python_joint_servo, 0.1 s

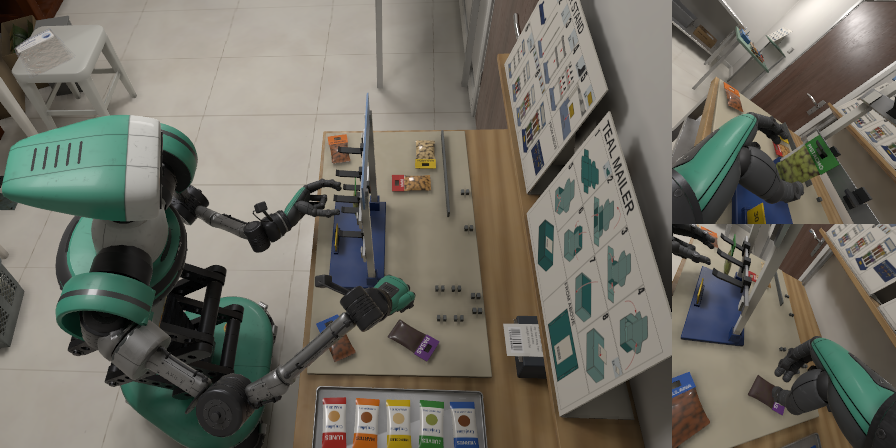R joints 82 32 -40 79 77 -88 -23, 626 -136 971, 0 1 -100, 53 85 1, 13, tips 15 33 124, 23 61 125, 6 61 125, -10 41 66, -21 39 59. L joints 4 15 -32 131 104 76 -26, 496 201 916, 100 0 0, 0 -100 -2, 65, tips 15 -6 124, 24 -86 125, 6 -87 125, -10 -41 66, -21 -39 59. Torso joints 167. Base. Camera 627 -689 2079, -9 57 -82, 100 5 -7
right.servo_j([1.429, 0.555, -0.697, 1.381, 1.347, -1.527, -0.396])
right.gripper.move(0.013)
right.move_thumb(0.015, 0.033, 0.124)
right.move_index(0.023, 0.061, 0.125)
right.move_middle(0.006, 0.061, 0.125)
right.move_ring(-0.010, 0.041, 0.066)
right.move_little(-0.021, 0.039, 0.059)
left.servo_j([0.064, 0.262, -0.554, 2.279, 1.817, 1.323, -0.446])
left.gripper.move(0.065)
left.move_thumb(0.015, -0.006, 0.124)
left.move_index(0.024, -0.086, 0.125)
left.move_middle(0.006, -0.087, 0.125)
left.move_ring(-0.010, -0.041, 0.066)
left.move_little(-0.021, -0.039, 0.059)
torso.move(0.167)
base.move(0.000, 0.000, 0.000)

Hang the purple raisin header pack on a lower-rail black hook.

right.servo_j([1.429, 0.556, -0.697, 1.383, 1.346, -1.527, -0.396])
right.move_index(0.023, 0.060, 0.125)
right.move_little(-0.022, 0.039, 0.058)
left.servo_j([0.062, 0.264, -0.554, 2.280, 1.815, 1.323, -0.442])
left.move_thumb(0.015, -0.007, 0.124)
left.move_index(0.024, -0.087, 0.125)
left.move_ring(-0.010, -0.040, 0.065)
left.move_little(-0.021, -0.039, 0.060)
